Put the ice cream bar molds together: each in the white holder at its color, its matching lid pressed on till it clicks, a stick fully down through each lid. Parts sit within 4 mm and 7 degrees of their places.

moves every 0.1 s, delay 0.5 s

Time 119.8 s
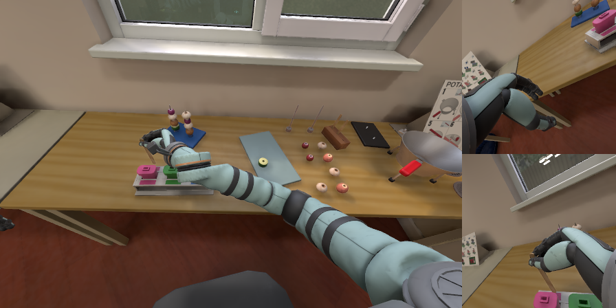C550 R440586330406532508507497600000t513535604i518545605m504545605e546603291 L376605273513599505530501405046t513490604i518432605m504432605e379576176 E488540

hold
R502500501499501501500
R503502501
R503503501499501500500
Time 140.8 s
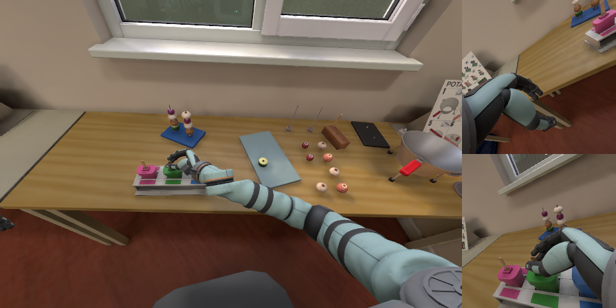C550 R456608330408539504505500600014t515525605i518552605m504552605e563611284 L376604273513599505530501405046t513490604i518432605m504432605e379576176 E488540

R506490499
R512486501500501500500
R519484503500503500500e513495504
R528486507500505500500
R537489510500507501500
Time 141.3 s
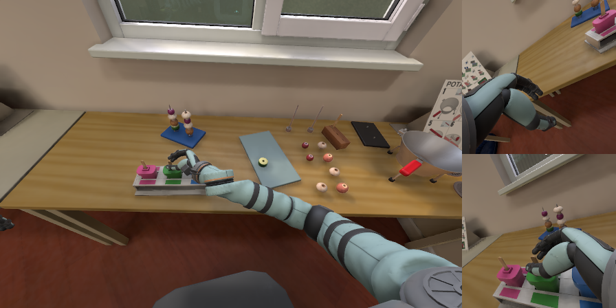C550 R456608330408539504505500600018t513524605i518555605m504555605e563611284 L376604273513599505530501405046t513490604i518432605m504432605e379575176 E488540

R543494513501509501500e528501491
R547498515501510501500e530500488
R550500516500511500500e530500485
R551500516500512500500e529499484
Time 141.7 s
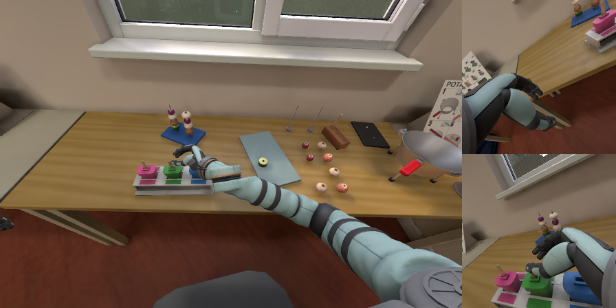C550 R462602331408540507508500600018t513524605i517555605m504555605e567610285 L376605273513599505530501405046t513490604i518432605m504432605e379576176 E488540

R551501517501512501500e528498484
R550501517501512501500e527497484
R550501517501512500500
R550501517501511500500
